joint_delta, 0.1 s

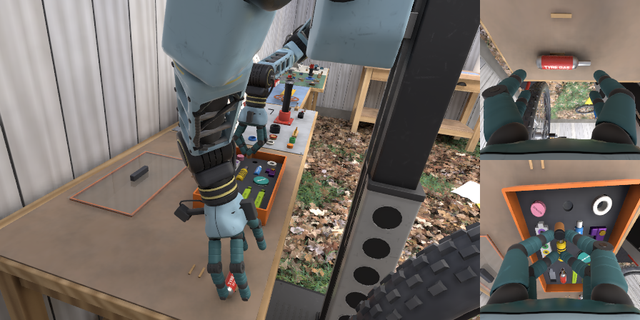R joints 41 46 -91 123 -138 71 81, 267 -90 74, 0 15 -99, -100 -3 -1, 12, tips 18 -15 131, 19 13 131, -19 7 129, -19 -9 129. L joints 61 85 -125 124 -117 55 -39, 131 337 49, -36 -2 -93, 5 -100 0, 98, tips 18 57 131, 19 -57 131, -19 -57 131, -19 58 131. Torso joints 802. Base. Camera 36 707 422, 28 -86 -42, -94 -34 8

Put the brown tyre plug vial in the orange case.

R501551472521488469477488t500503499i500494498m500500500r500500500 L501500500500500501500501t500500500i500500500m500499500r500500500 B500500500
